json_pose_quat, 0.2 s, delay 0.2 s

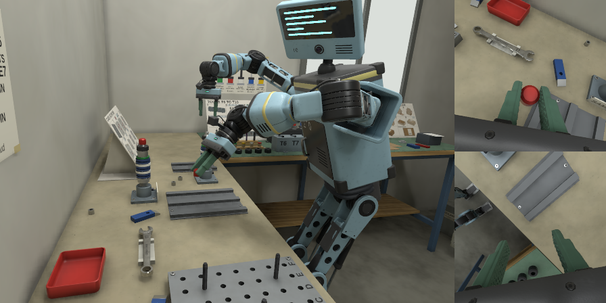R 532 -226 262, 1 0 -100, 94 -34 1, 60. L 593 350 173, 65 30 -70, 41 -91 0, 24. Base. Camera 619 1209 463, -13 -96 -26, -99 12 4
{"right": {"position": [0.532, -0.226, 0.262], "rotation": [0.000, 0.819, 0.574, 0.004], "gripper": 0.060}, "left": {"position": [0.593, 0.350, 0.173], "rotation": [0.083, -0.902, -0.194, -0.377], "gripper": 0.024}, "base": [0.000, 0.000, 0.000]}

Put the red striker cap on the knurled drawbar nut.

{"right": {"position": [0.529, -0.274, 0.261], "rotation": [0.004, 0.819, 0.574, 0.003]}, "left": {"position": [0.582, 0.253, 0.195], "rotation": [0.052, -0.916, -0.120, -0.379], "gripper": 0.010}}
